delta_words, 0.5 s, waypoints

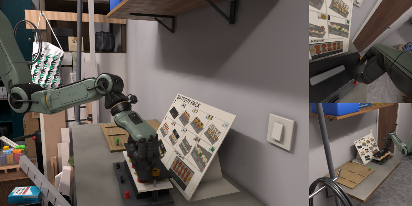R -30 335 702, 0 100 0, 77 0 -64, 22, tips 19 27 149, 20 83 150, 8 52 89, -13 48 79. Base. Camera 453, 0 20 98, 100 -2 0

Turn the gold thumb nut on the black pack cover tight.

R right 31 down 2 near 19 tipaway 0 open 2t500500500i500504500m500500500r500500500 B500500501
